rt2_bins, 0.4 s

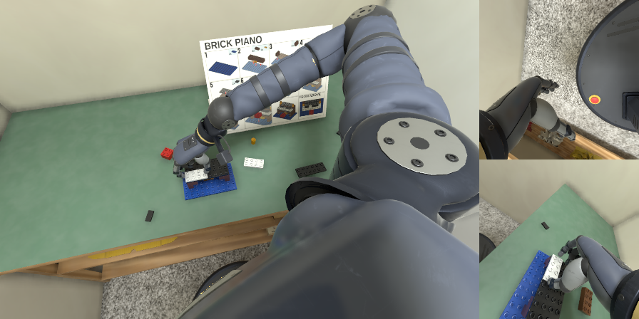R 414 -164 873, -3 2 -100, 51 86 0, 35, tips 15 12 124, 15 80 125, 6 44 74, -10 40 66, -21 39 59. L 32 271 460, -72 -21 -66, -53 -44 72, 96, tips 15 12 123, 21 -106 124, 4 -106 125, -13 -107 122, -28 -104 102. Base. Head -43 58. Camera 100 -48 1436, 38 -36 -85, -69 -73 0

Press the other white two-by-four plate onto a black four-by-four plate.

0 127 127 145 128 128 128 184 128 134 128 128 123 128 128 128 128 128 128 128 128 128 128 128 128 128 128 128 128 0 128 128 128 128 128 128 128 128 128 128 128 128 128 128 128 128 128 128 128 128
